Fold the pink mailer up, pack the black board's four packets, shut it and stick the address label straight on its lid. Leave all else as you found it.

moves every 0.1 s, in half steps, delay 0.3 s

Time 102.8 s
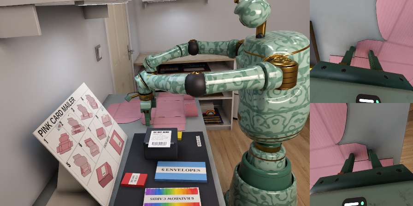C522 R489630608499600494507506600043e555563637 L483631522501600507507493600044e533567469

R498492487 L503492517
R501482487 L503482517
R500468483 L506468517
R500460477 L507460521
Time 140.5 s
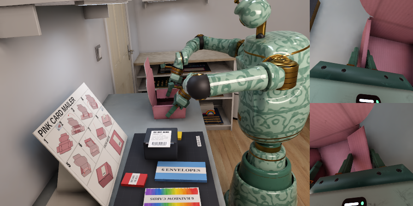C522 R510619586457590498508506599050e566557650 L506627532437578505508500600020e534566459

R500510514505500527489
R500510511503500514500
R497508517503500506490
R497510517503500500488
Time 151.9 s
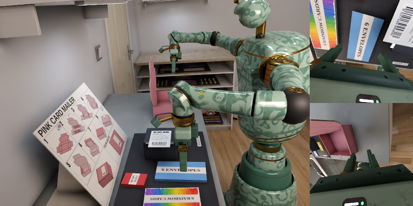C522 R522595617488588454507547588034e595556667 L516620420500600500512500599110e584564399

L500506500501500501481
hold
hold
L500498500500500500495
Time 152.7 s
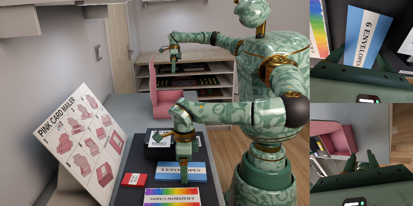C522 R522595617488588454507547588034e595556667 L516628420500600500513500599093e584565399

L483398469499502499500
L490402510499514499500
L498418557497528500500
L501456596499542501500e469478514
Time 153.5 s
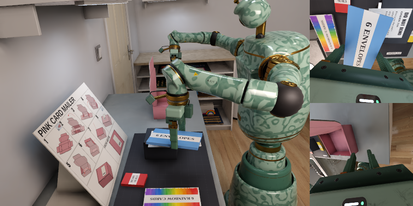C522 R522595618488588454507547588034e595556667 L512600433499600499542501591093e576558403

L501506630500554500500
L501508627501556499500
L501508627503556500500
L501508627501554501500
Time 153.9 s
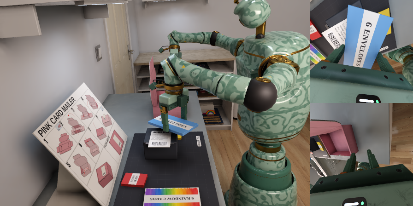C522 R522595617488588454507547588034e595556667 L511602461500600499576500566093e562557412

L503508629501554501500
L501506627501554501500
L500508629500552500500
L501508627500542500500
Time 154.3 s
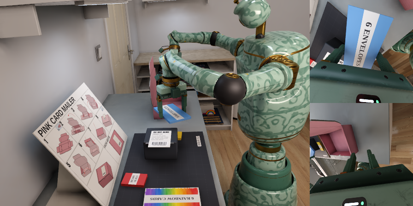C522 R522595617488588454507547588034e595556667 L511604490500600500596500528093e547558429

L503510629501532501500
L504510627503518500500e473516611
L504512627e481516616
L504512622501500501500
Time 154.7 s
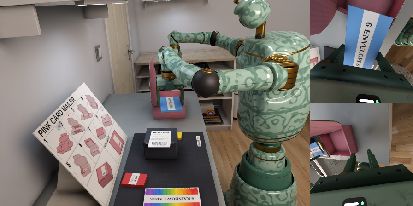C522 R522595618488588454507547588034e595556667 L510606518501600499600499496093e536559452

L504512613
L502508592
L504506571
L502502538
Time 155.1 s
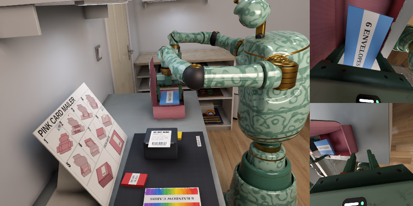C522 R522596618488588454507547588034e595556667 L510609545501600499600499492093e533561478

L500500511
hold
hold
hold
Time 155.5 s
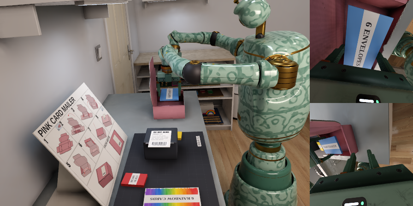C522 R522595618488588454507547588034e595556667 L510610555500600500600500493093e534561488

hold
L499528499
L499560499
L500572500
L500570500501500501500
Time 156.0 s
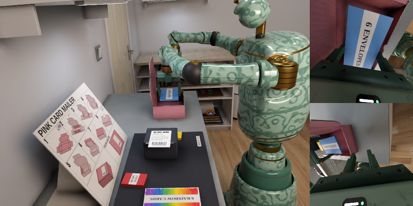C522 R522595618488588454507547588034e595556667 L510610555500600500600500493093e534563487

L501558501
L503540500
L501520499
L500504500500500500511
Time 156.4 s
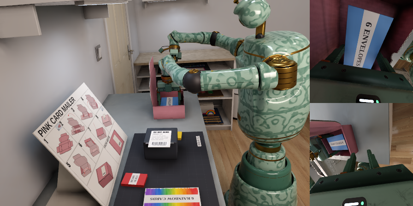C522 R522595618488588454507547588034e595556667 L510626554500600500600500493093e535573487

hold
L501492499
L501456499
L500418494
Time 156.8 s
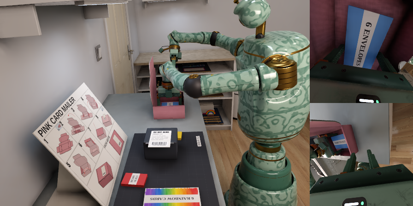C522 R522595618488588454507547588034e595556667 L510630555500600500600500493104e535575487

L501400473500490500500
L502404443500478500500
L499436404500464500500
L496474376499452499500
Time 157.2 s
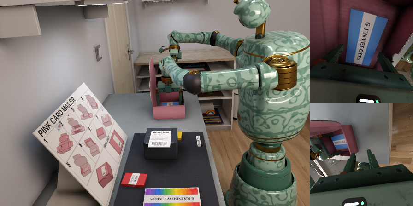C522 R522595618488588454507547588034e595556667 L510618554500600500600500494104e534565484

L496494364500448497500e509488374
L496498361500448497503e520494374
L496498361499452499500
L494500363499458499500
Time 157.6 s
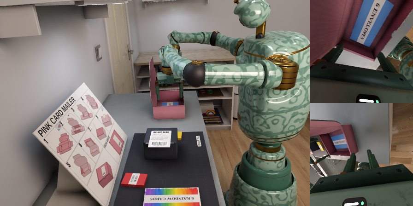C522 R522595617488588454507547588034e595556667 L510607532499600500597501523104e534557460

L493502361499462499500
L492500363499466499500
L493500364499468499500
L493500361499466499500
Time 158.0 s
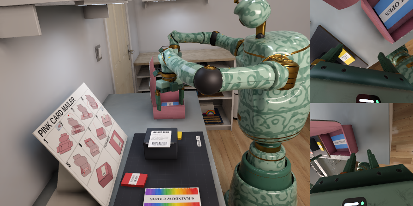C522 R522595618488588454507547588034e595556667 L509606502499600501584500555107e543556434

L492500363499466499500
L490500364499468499500
L492500366500468500500
L490500364500468500500
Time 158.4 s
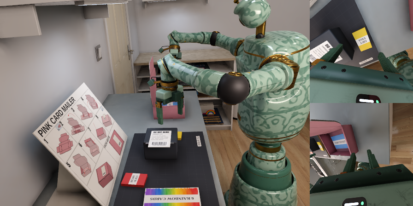C522 R522595617488588454507547588034e595556667 L508606471500600500567500574107e558557416

L490500364499468499500
L492500363497468500500
L490498364499468501500
L492498366499468501500
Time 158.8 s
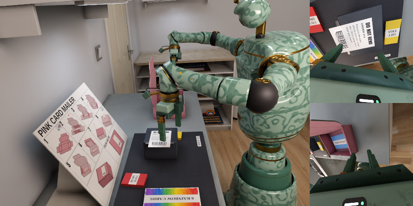C522 R522595617488588454507547588034e595556667 L507606441500600501547499588107e570559406

L492500366497468500500
L490500370499468499500
L492500388500472500500
L495500411499478501503
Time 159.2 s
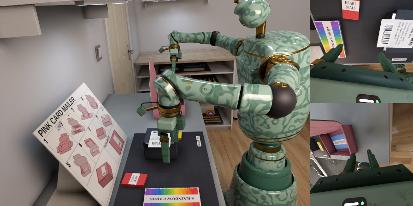C522 R522595617488588454507547588034e595556667 L506606411500600501524499597107e577560403

L497500449
L497500486497496500500
hold
hold
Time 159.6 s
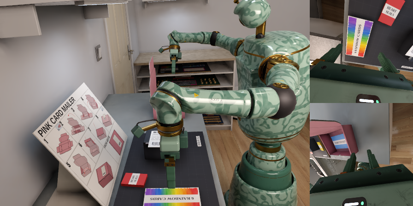C522 R522595617488588454507547588034e595556667 L505606389500600501505499600110e575560404

hold
hold
L499532499500502500500
L499564499
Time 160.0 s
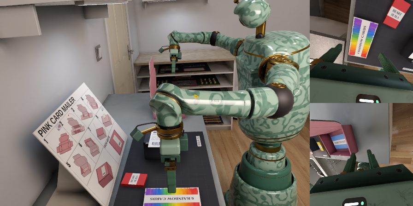C522 R522595617488588454507547588034e595556667 L505606388500600500504500600110e574560404

L499578499500502500500
L500578500
L500564500
L500544500
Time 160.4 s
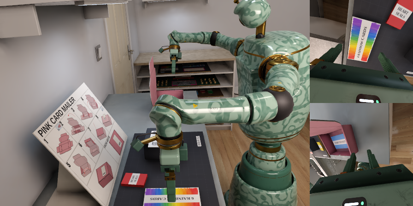C522 R522595617488588454507547588034e595556667 L504618388501600500506500600110e574564404

L500522500
L501506501500500503476
hold
L501498499500500500500
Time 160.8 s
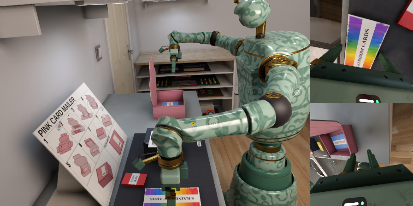C522 R522595617488588454507547588034e595556667 L504628388501600500506500600110e574567404

hold
L500494500
L500466500500500500495
L501428501
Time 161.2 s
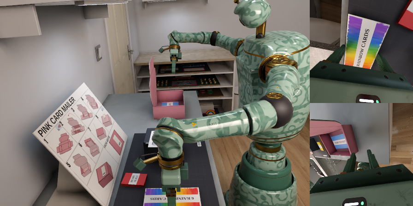C522 R522595618488588454507547588034e595556667 L504628388500600500506500600089e574567404

L504394504500502500500
L503382514500506500500e499458501
L505406555499520499500
L508442598499536499500
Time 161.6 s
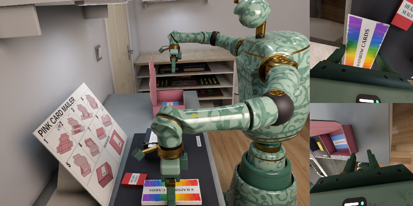C522 R522595617488588454507547588034e595556667 L504614389500600500507500600089e575563403

L510474622500544500500
L513496633501548499500
L513506636501548499500
L511508637501550499500
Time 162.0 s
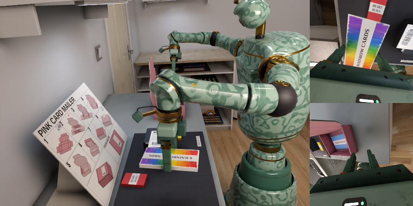C522 R522595617488588454507547588034e595557667 L505600407499600499529501596089e576558403

L511508637501550499500
L511506637501550499500
L511506634501550499500
L511506637501550499500
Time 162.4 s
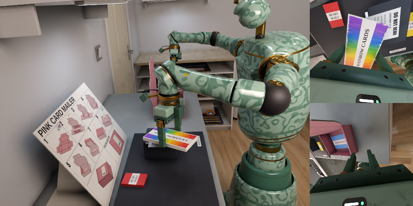C522 R522595617488588454507547588034e595557667 L506602437500600499562501578089e570558406

L511506637501548499500
L511508637500550500500
L511506634501550501500
L511506634503548500500
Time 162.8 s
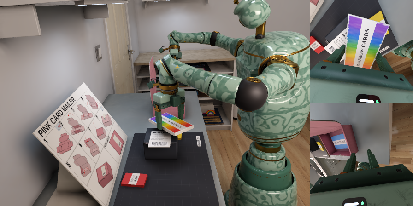C522 R522595617488588454507547588034e595557667 L508603466500600500587500550089e557558416

L513506633501546499500
L511506634500546500500
L510506636501538501500
L508508634501526501500
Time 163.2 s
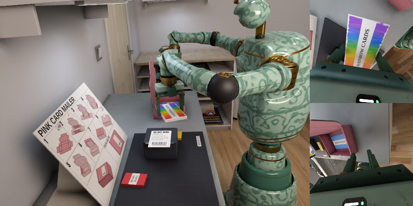C522 R522595617488588454507547588034e595557667 L509605496501600500599499515089e543558434

L508510634501516501500
L507512633
L506512631
L504512622
